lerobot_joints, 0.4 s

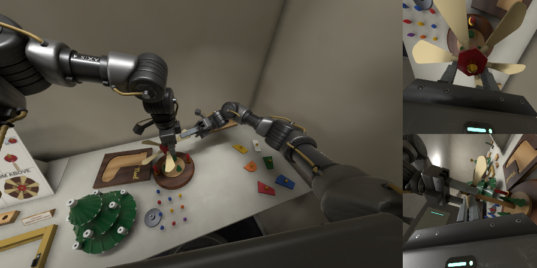R joints 63 19 -68 65 -59 63 88, 511 8 186, -46 88 8, 40 29 -87, 2. L joints 112 8 -106 107 -71 17 104, 466 53 184, 0 0 -100, 100 9 0, 51. Torso joints 731. Base. Camera 129 -12 606, 67 -10 -74, -15 -99 0
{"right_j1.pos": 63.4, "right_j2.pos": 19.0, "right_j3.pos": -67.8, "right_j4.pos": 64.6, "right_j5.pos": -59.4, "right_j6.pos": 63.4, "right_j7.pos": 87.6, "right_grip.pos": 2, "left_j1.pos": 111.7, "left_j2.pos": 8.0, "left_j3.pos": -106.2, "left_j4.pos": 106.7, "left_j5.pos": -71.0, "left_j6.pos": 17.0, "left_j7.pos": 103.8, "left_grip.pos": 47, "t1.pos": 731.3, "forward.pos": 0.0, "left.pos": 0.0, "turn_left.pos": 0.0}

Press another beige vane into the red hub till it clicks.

{"right_j1.pos": 61.7, "right_j2.pos": 19.0, "right_j3.pos": -67.1, "right_j4.pos": 68.1, "right_j5.pos": -55.7, "right_j6.pos": 60.9, "right_j7.pos": 91.2, "right_grip.pos": 0, "left_j1.pos": 111.5, "left_j2.pos": 7.3, "left_j3.pos": -106.3, "left_j4.pos": 105.2, "left_j5.pos": -71.1, "left_j6.pos": 17.3, "left_j7.pos": 103.2, "left_grip.pos": 38, "t1.pos": 732.3, "forward.pos": 0.0, "left.pos": 0.0, "turn_left.pos": 0.0}
